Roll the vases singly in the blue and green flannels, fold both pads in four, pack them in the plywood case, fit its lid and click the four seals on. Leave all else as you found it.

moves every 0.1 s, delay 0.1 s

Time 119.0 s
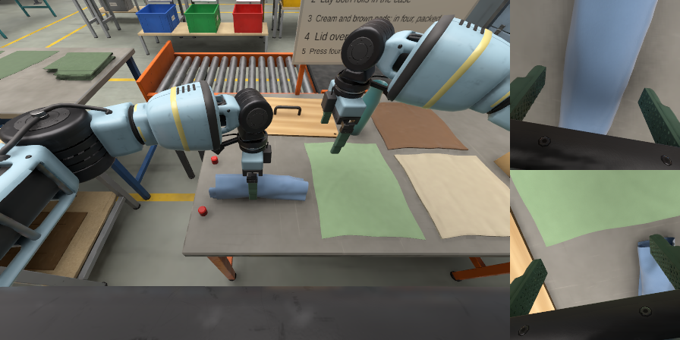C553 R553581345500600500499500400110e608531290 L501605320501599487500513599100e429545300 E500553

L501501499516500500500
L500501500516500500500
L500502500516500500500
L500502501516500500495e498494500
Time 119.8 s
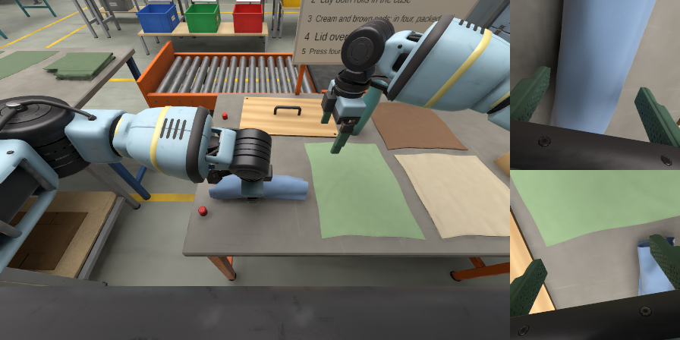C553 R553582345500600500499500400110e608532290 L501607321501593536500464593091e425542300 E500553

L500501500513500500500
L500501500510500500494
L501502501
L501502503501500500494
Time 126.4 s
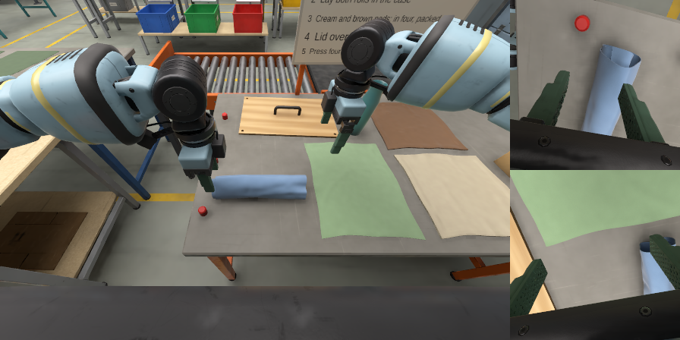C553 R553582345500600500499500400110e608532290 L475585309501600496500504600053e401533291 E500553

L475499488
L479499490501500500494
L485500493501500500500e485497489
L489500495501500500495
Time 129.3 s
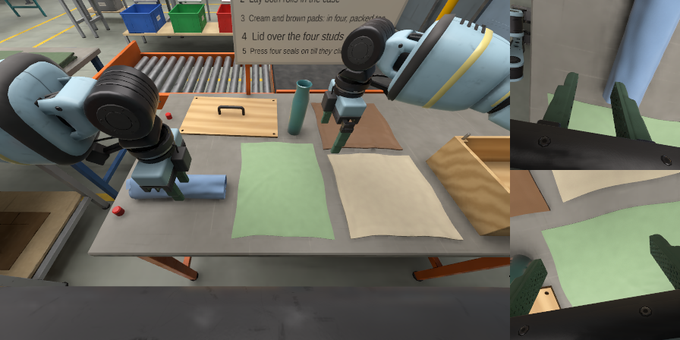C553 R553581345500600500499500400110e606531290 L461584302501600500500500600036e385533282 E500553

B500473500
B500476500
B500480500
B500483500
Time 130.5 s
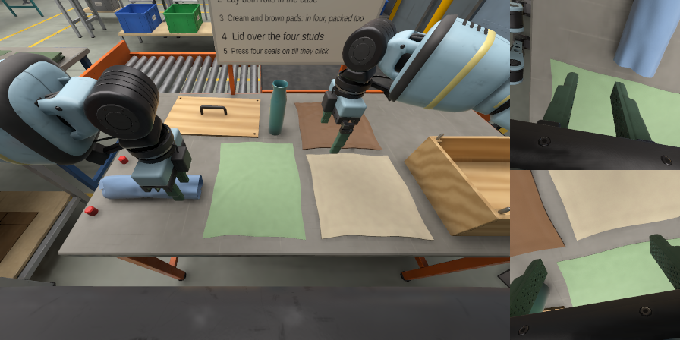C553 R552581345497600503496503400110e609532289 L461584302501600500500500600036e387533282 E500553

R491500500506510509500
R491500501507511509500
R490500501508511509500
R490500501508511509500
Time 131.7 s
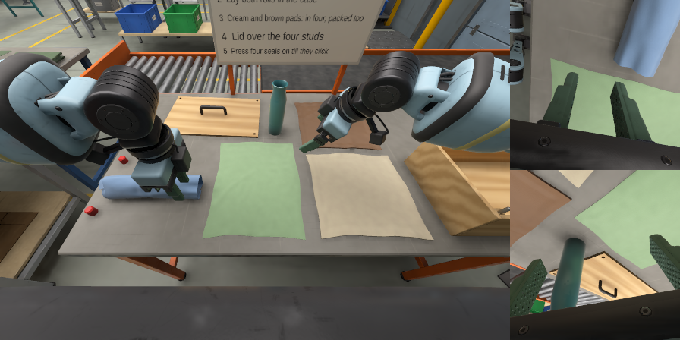C553 R540581347468584545444522420110e622540280 L461584302501600500500500600036e387533282 E500553

R491499503508511509500
R491499502508511509500
R491498502508510509500
R491499504507510509500
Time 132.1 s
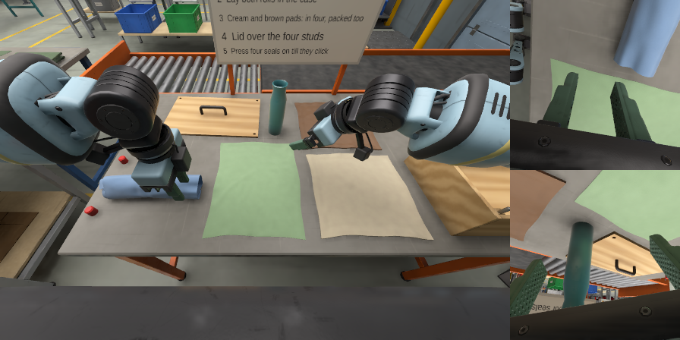C553 R537580348466574558431522431110e623543279 L461584302501600500500500600036e387533282 E500553

R491500506507511509500
R490500507508511510500
R491500509508511510500
R491501512508511509500
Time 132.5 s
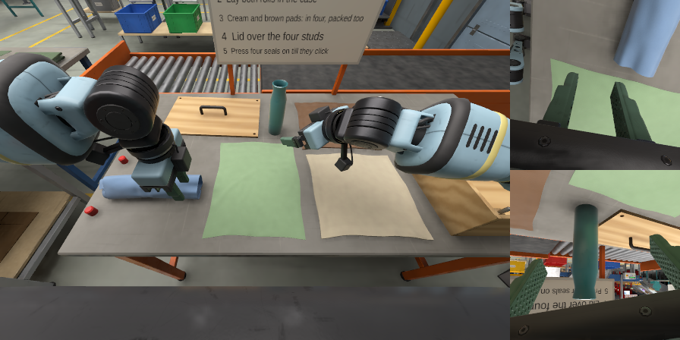C553 R533580351467562571417517446110e622549279 L461584302501600500500500600036e387533282 E500553

R491502514508511509500
R491503515508511509500
R492504516508510509500
R492504518508510509500e484519505
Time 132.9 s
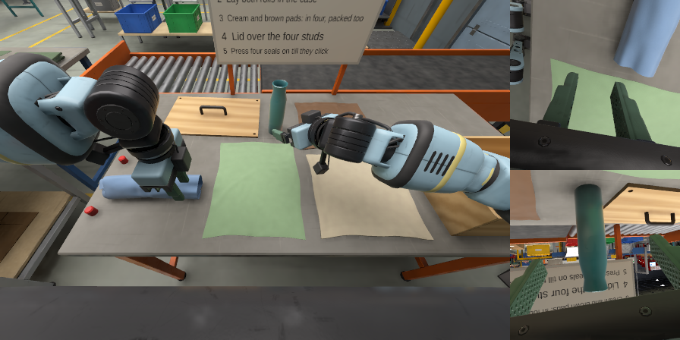C553 R529581357472549583408510463110e616557281 L461584302501600500500500600036e387533282 E500553

R492504519508510509500e482518506
R493506519507509507500e481518505
R494507520505507505500e482515505
R495508521503504503500e484509505
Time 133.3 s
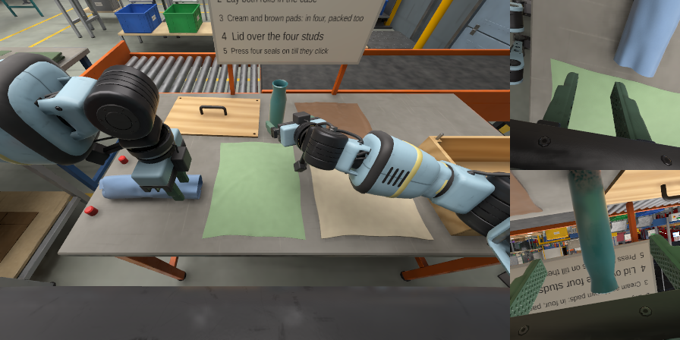C553 R525583366479536591403502477110e609566283 L461584302501600500500500600036e387533282 E500553

R496510520e487505505
R497509517e491503504
R498507512e493502503
R499503506e497500502
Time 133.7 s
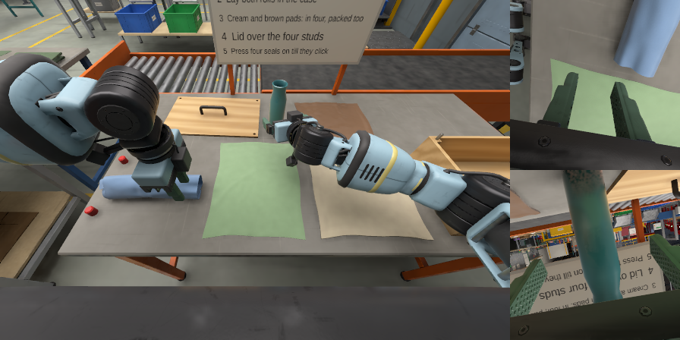C553 R524587374480535592402500479110e603569285 L461585302501600500500500600036e387533282 E500553

hold
R500500500
hold
hold
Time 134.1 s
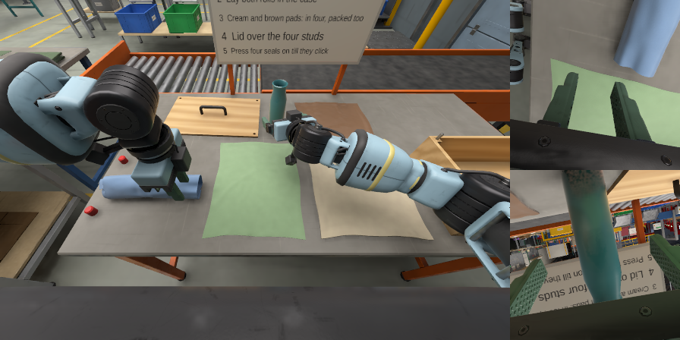C553 R523587375480534592402500479110e602569286 L461584302501600500500500600036e387533282 E500553

hold
R499501503500500500497
R498502507
R497504512500500500492
R496505515500500500486
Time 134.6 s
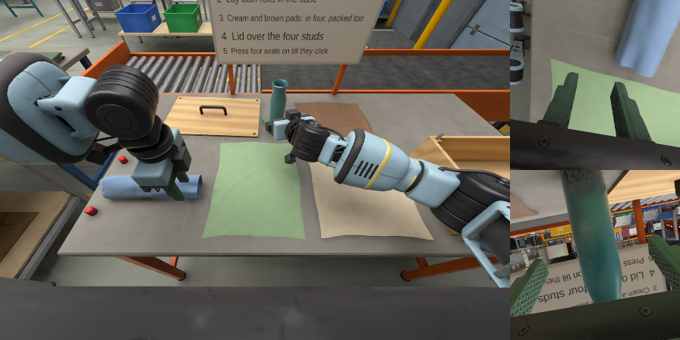C553 R523588377480534592402500479100e601569286 L461584302501600500500500600036e387533282 E500553

R496505517
R496505517500500500491
R497506516
R497505515500500501492
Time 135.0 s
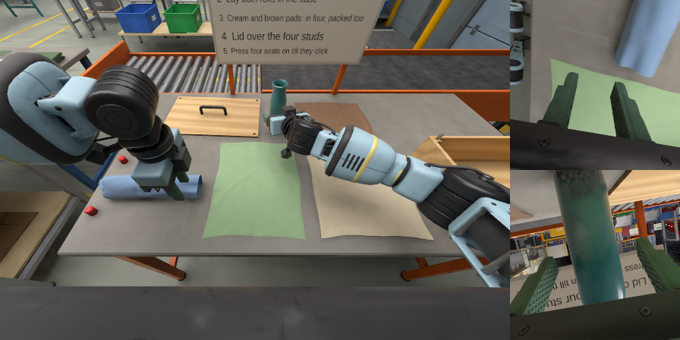C553 R521590384480535592402501479084e596569288 L461584302501600500500500600036e387533282 E500553

R497504514e490497505
R498504511500500500496
R498503508
R498503506
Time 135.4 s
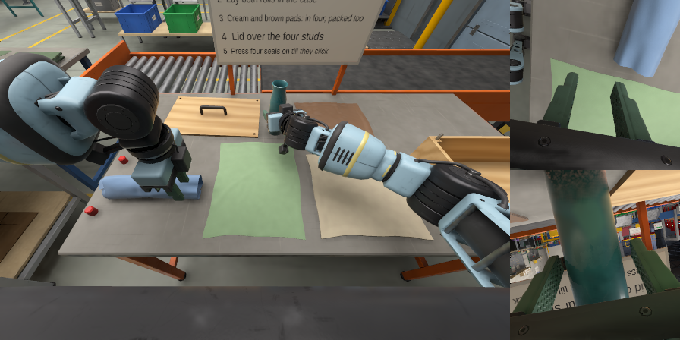C553 R520592390480535592402500479072e591569290 L461584302501600500500500600036e387533282 E500553

hold
hold
hold
R501500500500500500494
hold
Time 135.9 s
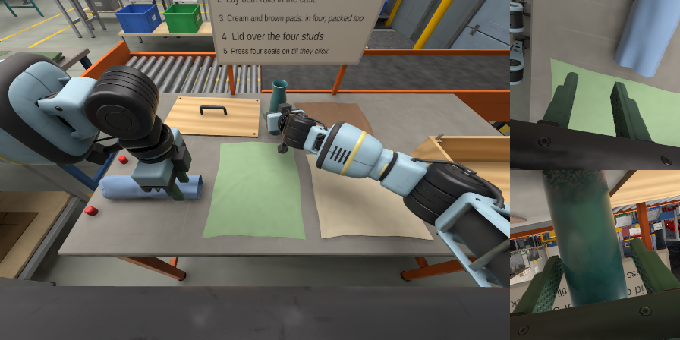C553 R520593391480535592402500479072e590569291 L461584302501600500500500600036e387533282 E500553

R500500500500500500494
hold
R500500500500500500494
hold
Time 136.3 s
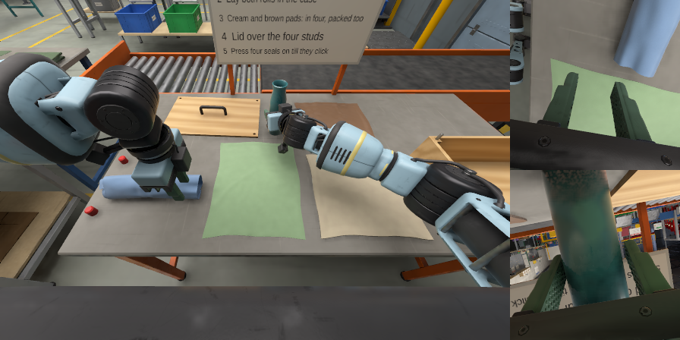C553 R520593391480535592402500479060e590569291 L461584302501600500500500600036e387533282 E500553

R500501500500500500494
hold
R499500500500500500494
hold
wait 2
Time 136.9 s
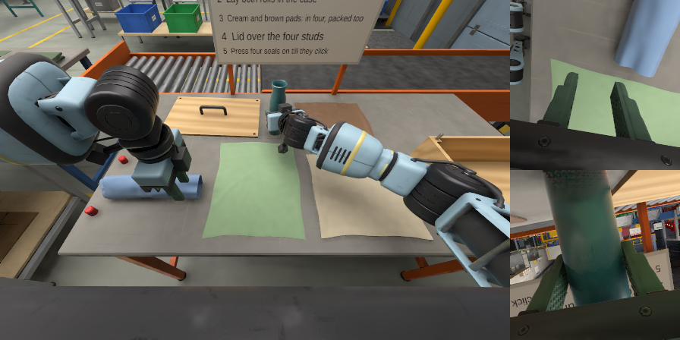C553 R520593391480535592402500479053e590569291 L461584302501600500500500600036e387533282 E500553

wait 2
R500492500
R500483499
R500473497499499498500
R499470493497497496500e509477506
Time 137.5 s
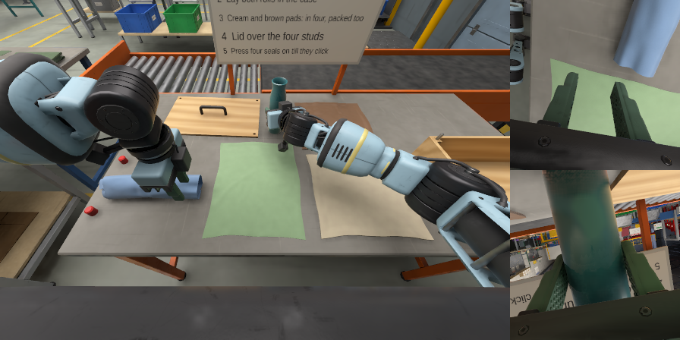C553 R520589391480535592402500479053e591567291 L461584302501600500500500600036e387533282 E500553

R498471487495495493500e512471506
R497476481493493491500
R496481479492492490500
R495486478491492490500
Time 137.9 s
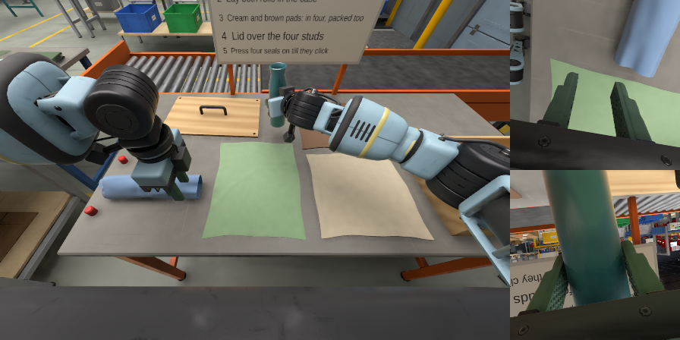C553 R519577385478543587404508472053e595556293 L461584302501600500500500600036e387532282 E500553

R495492478491492490500
R495496479491492490500
R495498480491491490500e501481502
R496498481492491490500e500482502
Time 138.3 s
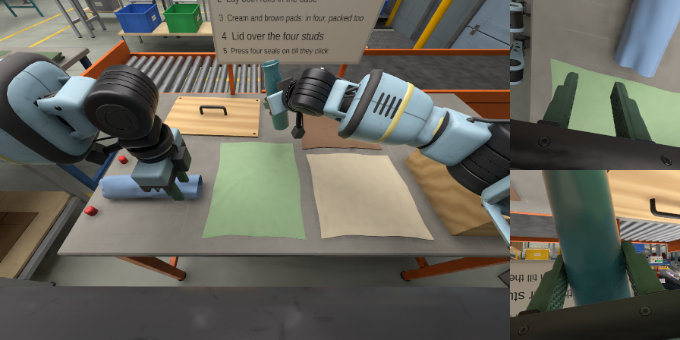C553 R517574375475558578411518458053e597547294 L461584302501600500500500600036e387533282 E500553

R496498480492492490500e499483502
R496500480491492490500
R495498481491492491500
R495499481492492491500
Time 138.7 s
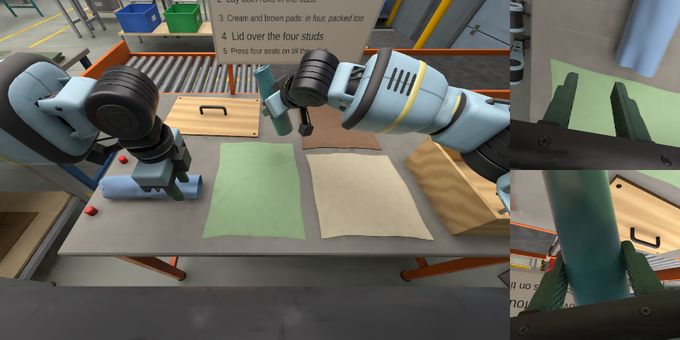C553 R515573367476571566421525444053e597540295 L461584302501600500500500600036e387533282 E500553

R495499481492492490500
R496499481491492490500
R496499482491492490500
R496500482492492490500
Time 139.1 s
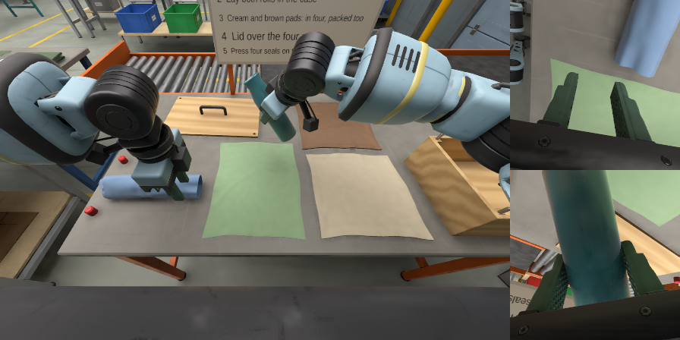C553 R513573358480582553432528432053e594535296 L461584302501600500500500600036e387533282 E500553

R496500482492492490500
R496500482492492490500
R496500482492492490500
R495501482491492490500
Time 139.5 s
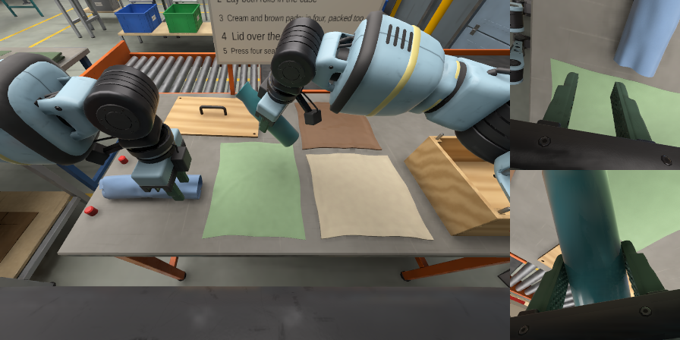C553 R511574350488591540446528421053e589532298 L461584302501600500500500600036e387533282 E500553

R495502482491492490500e484489503
R494504481492492490500e483491503
R494506480492492490500
R494508479492492490500
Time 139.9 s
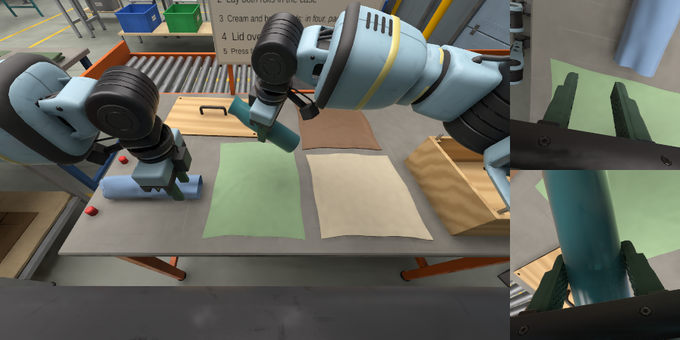C553 R509575342498596527461524411053e582529299 L461585302501600500500500600036e387533282 E500553

R493509480492492490500
R493511481491492490500
R494513482491492490500
R495514483492492490500
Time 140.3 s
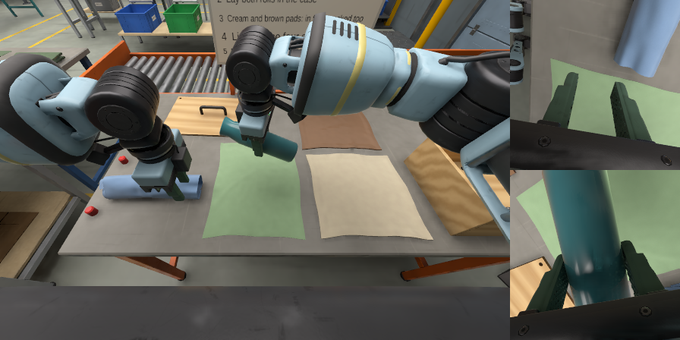C553 R506580333511598515476517404053e574529301 L461585302501600500500500600036e387533282 E500553

R496515485492492490500
R496516487492493490500
R498517490491492490500e477500500
R499517493492492491500e479496499
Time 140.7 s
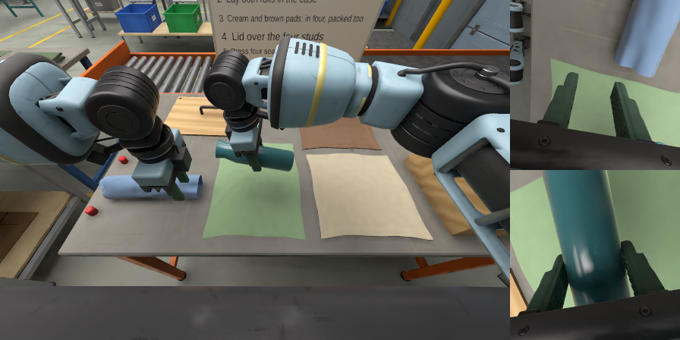C553 R504587326525597505490508401053e564532301 L461585302501600500500500600036e387533282 E500553

R500521496495495494500e486503499
R500526499498498497500e494512499
R501529500e497515500
R500526500
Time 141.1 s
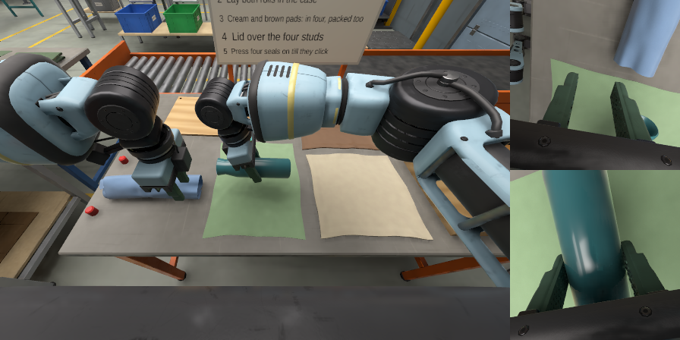C553 R504597325534594499498500400053e558534301 L461585302501600500500500600036e387533282 E500553

R500521500
R500514500
R500507499
hold
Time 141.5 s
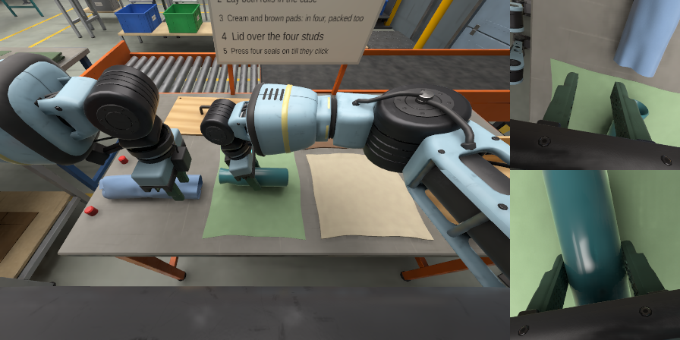C553 R504606324535594499498500400053e557539301 L461584302501600500500500600036e387533282 E500553

hold
hold
R500500500
R500502501
R500503500
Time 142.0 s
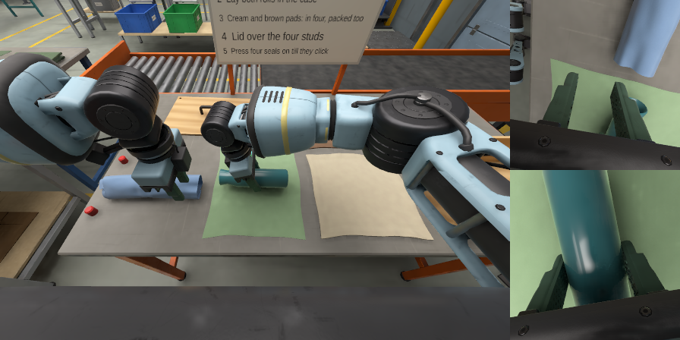C553 R504607324534594499498500400053e557539301 L461584302501600500500500600036e387533282 E500553

R500503500
R500503500
R500503500
R500502500
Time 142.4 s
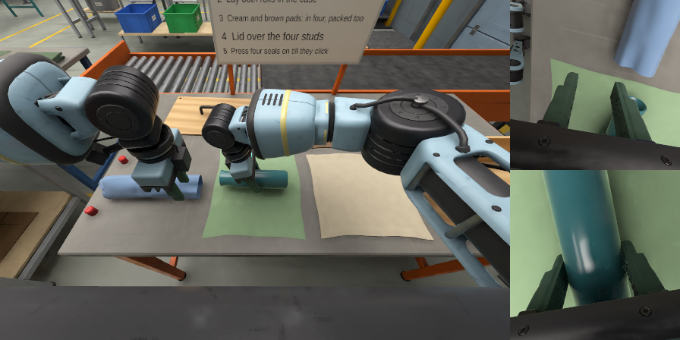C553 R504609324534594499498500400053e557540301 L461584302501600500500500600036e387533282 E500553

R500502500
R500502500
R500503500
R500503500
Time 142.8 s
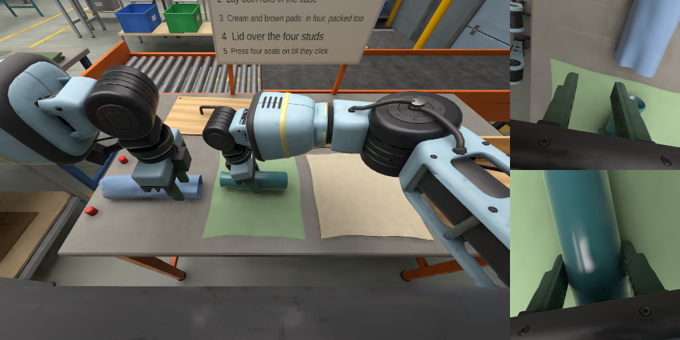C553 R504610324534594499498500400053e557541301 L461584302501600500500500600036e387533282 E500553

R500502500
R500501500
R500499500
hold
hold
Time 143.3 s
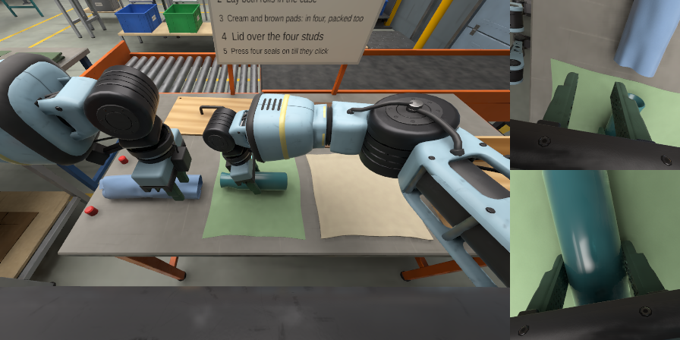C553 R504611324534594499498500400053e557542301 L461584302501600500500500600036e387533282 E500553

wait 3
R500500500500500500510
R500501500500500500505
hold
hold
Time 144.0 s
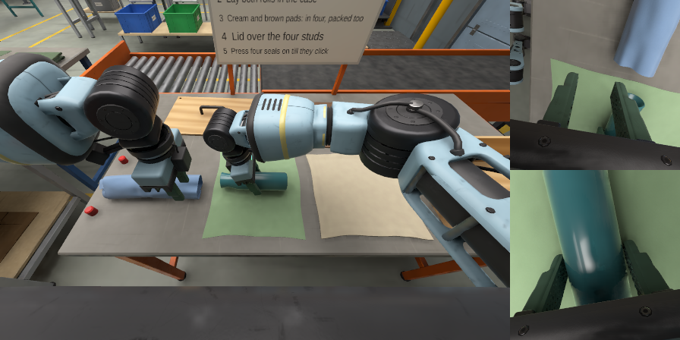C553 R504611325534594499498500400058e557542301 L461584302501600500500500600036e387533282 E500553

R500500500500500500506
hold
hold
hold
R500500500500500500508
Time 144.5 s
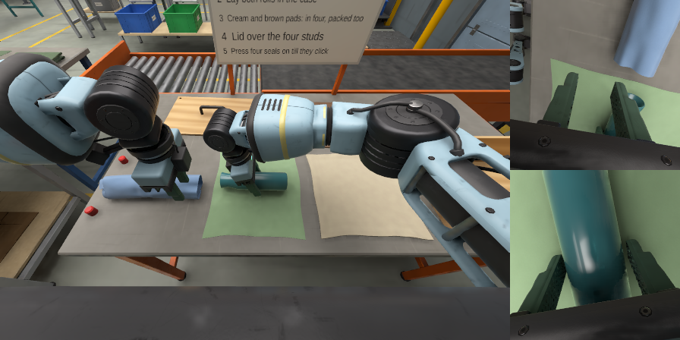C553 R504611325534594499498500400064e557542301 L461584302501600500500500600036e387533282 E500553

hold
hold
hold
R500500500500500500504
R500498500
